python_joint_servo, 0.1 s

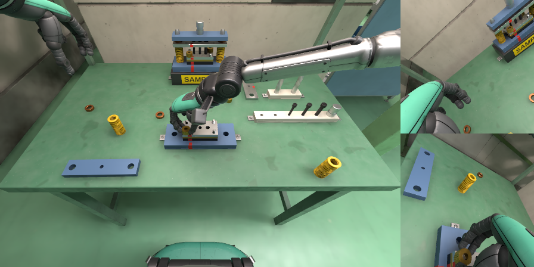R joints 112 30 -116 107 87 -32 16, 458 43 76, 0 0 -100, 44 90 0, 18, tips 15 30 124, 24 63 125, 5 63 125, -10 41 57, -22 41 52. L joints 96 71 -67 113 -106 82 -140, 517 287 260, -1 1 -100, -100 0 1, 71, tips 15 -4 124, 24 -89 125, 6 -89 125, -10 -40 66, -21 -39 59. Torso joints 236. Base. Head 0 44. Camera 139 0 460, 62 0 -79, 0 -100 0
right.servo_j([1.963, 0.518, -2.032, 1.873, 1.520, -0.560, 0.279])
right.gripper.move(0.018)
right.move_thumb(0.015, 0.030, 0.124)
right.move_index(0.024, 0.063, 0.125)
right.move_middle(0.005, 0.063, 0.125)
right.move_ring(-0.010, 0.041, 0.057)
right.move_little(-0.022, 0.041, 0.052)
left.servo_j([1.674, 1.238, -1.168, 1.964, -1.854, 1.440, -2.441])
left.gripper.move(0.071)
left.move_thumb(0.015, -0.004, 0.124)
left.move_index(0.024, -0.089, 0.125)
left.move_middle(0.006, -0.089, 0.125)
left.move_ring(-0.010, -0.040, 0.066)
left.move_little(-0.021, -0.039, 0.059)
torso.move(0.236)
base.move(0.000, 0.000, 0.000)
head.move(0.001, 0.771)

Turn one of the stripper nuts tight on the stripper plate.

right.servo_j([1.888, 0.532, -1.935, 1.958, 1.131, -0.762, 0.857])
right.gripper.move(0.002)
right.move_thumb(0.017, 0.050, 0.117)
right.move_index(0.023, 0.054, 0.122)
right.move_middle(0.005, 0.053, 0.121)
right.move_ring(-0.011, 0.042, 0.057)
right.move_little(-0.021, 0.041, 0.052)
left.servo_j([1.674, 1.238, -1.168, 1.966, -1.855, 1.440, -2.440])
left.gripper.move(0.070)
left.move_ring(-0.010, -0.041, 0.066)
left.move_little(-0.022, -0.039, 0.059)
